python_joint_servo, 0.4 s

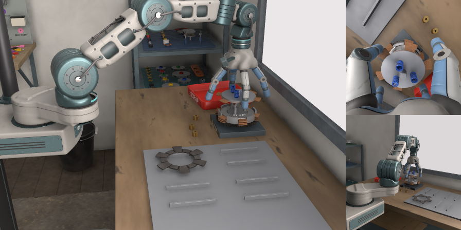R joints 35 -51 50 52 -1 78 -74, 688 45 118, 0 0 -100, -1 100 0, 139, tips 0 -78 158, 98 0 155, 0 80 158, -97 0 156. Torso joints 533. Base. Camera 355 -1121 582, 9 91 -41, 99 -11 -2
arm.servo_j([0.618, -0.893, 0.873, 0.913, -0.015, 1.355, -1.286])
arm.gripper.move(0.139)
arm.move_thumb(0.000, -0.078, 0.158)
arm.move_index(0.098, 0.000, 0.155)
arm.move_middle(0.000, 0.080, 0.158)
arm.move_ring(-0.097, 0.000, 0.156)
torso.move(0.533)
base.move(0.000, 0.000, 0.000)

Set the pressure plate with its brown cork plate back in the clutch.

arm.servo_j([0.639, -0.918, 0.897, 0.950, -0.012, 1.292, -1.284])
arm.gripper.move(0.124)
arm.move_thumb(0.000, -0.048, 0.158)
arm.move_index(0.097, 0.000, 0.156)
arm.move_middle(0.000, 0.032, 0.156)
arm.move_ring(-0.098, 0.000, 0.155)
